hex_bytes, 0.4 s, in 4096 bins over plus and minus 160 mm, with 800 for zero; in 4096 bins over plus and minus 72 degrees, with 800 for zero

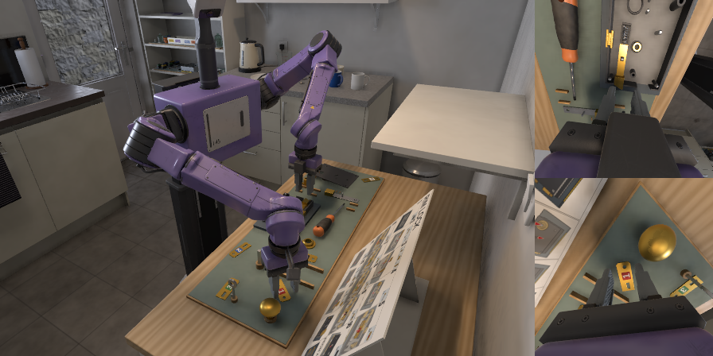R 23 636 578, 0 100 0, -94 0 -33, 39. L 105 600 963, 0 100 -1, -84 1 54, 30. Base. Camera 679, -1 50 87, 100 3 0

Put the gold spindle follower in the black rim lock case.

80080080080080080095546A9A58197FD803824ADB800800800
